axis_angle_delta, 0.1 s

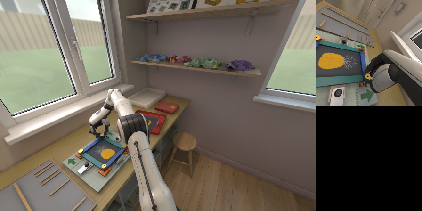R 745 -57 866, 0 0 -100, 25 97 0, 16, tips 21 48 176, 33 86 178, 9 86 176, -14 58 83, -30 58 75. Base. Camera 10 94 1452, 64 -59 -49, -68 -73 0

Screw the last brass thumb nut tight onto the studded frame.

position: -0.1 0.0 0.1; rotation: 0.00 0.00 -1.00 15.0; gripper: 0.1; thumb: 0.2 1.5 -0.4; index: -0.1 -0.7 -0.2; middle: 0.0 -0.5 -0.2; ring: 0.0 0.1 -0.3; little: 0.0 0.1 -0.2
base: 0.0 0.0 0.0
